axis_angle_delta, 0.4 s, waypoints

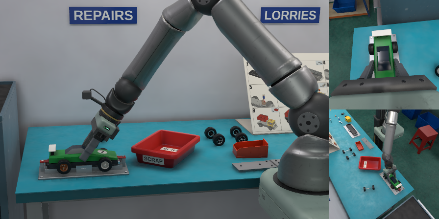R 562 -333 54, 57 0 -82, 0 -100 0, 55. Base. Camera 602 1069 562, -18 -95 -26, -98 19 2

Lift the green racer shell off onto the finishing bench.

position: 0.0 0.0 0.5; rotation: -0.90 -0.40 -0.19 0.1; gripper: 4.5
